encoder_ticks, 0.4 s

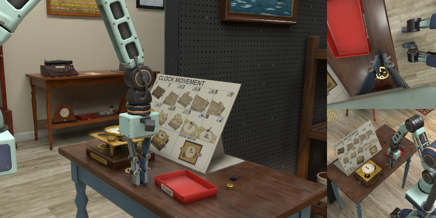R joints 5 36 -2 122 3 21 77, 429 -43 22, 0 0 -100, -100 -8 0, 14. Torso joints 331. Base. Camera -32 -847 395, 55 81 -19, 83 -56 1
2102,2462,2030,3439,2080,2289,2921,14,331,0,0,2048

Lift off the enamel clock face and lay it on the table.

2102,2462,2030,3439,2080,2289,2921,24,331,0,0,2048
